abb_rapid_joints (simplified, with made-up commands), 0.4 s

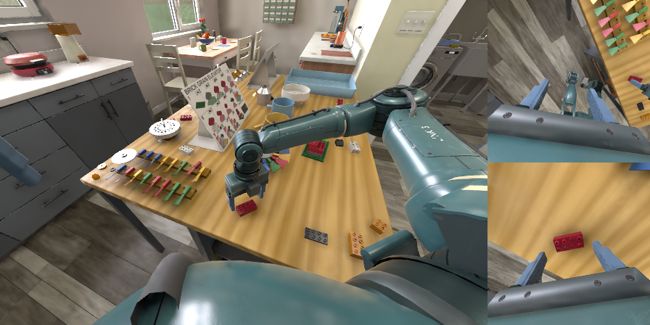R joints 91 41 -105 118 84 -77 70, 377 -137 859, -1 0 -100, 12 -99 0, 88. L joints 141 57 -113 116 122 -98 61, 356 247 1121, 1 2 -100, 10 -100 -2, 73. Torso joints 366. Base. Head -20 44. Camera 107 -28 1298, 68 -25 -69, -34 -94 0
T_ROB_R: MoveAbsJ [90.5,40.9,-105.1,117.7,84.0,-76.9,70.2], v10, fine, tool0;
T_ROB_R: g_MoveTo 88.2;
T_ROB_L: MoveAbsJ [141.0,56.7,-113.3,115.8,121.6,-98.0,60.9], v10, fine, tool0;
T_ROB_L: g_MoveTo 73.5;
Set_torso [366.0];
Set_base [0.0,0.0,0.0];
Set_head [-20.1,43.7];

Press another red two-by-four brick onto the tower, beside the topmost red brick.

T_ROB_R: MoveAbsJ [86.4,40.1,-107.0,115.1,79.6,-73.9,70.2], v100, fine, tool0;
Set_base [-0.1,0.0,0.0];
Set_head [-19.9,43.7];
